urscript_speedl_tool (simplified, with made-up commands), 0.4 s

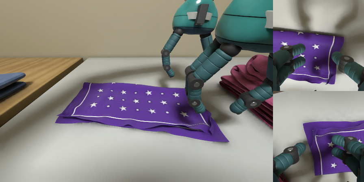R 132 112 147, -2 99 12, -98 -4 17, 42, tips 0 -30 145, 12 29 146, -12 29 147. L 120 110 278, -6 99 -13, 99 4 -12, 42, tips 0 30 145, 12 -29 147, -12 -29 146. Base. Head 0 31. Camera 178, 0 52 85, 100 0 0

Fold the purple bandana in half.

right: speedl(in_tool([-0.009, -0.016, 0.048, -0.01, -0.02, -0.09]), a=5)
right: rq_move(170)
right: set_thumb([0.000, 0.000, 0.000])
right: set_index([0.000, 0.000, 0.000])
right: set_middle([0.000, 0.000, 0.000])
left: speedl(in_tool([0.004, 0.065, 0.053, 0.01, -0.02, -0.02]), a=5)
left: rq_move(169)
left: set_thumb([0.000, 0.000, 0.000])
left: set_index([0.000, 0.000, 0.000])
left: set_middle([0.000, 0.000, 0.000])
set_base([0.000, 0.000, 0.000])
set_head([0.00, 0.00])
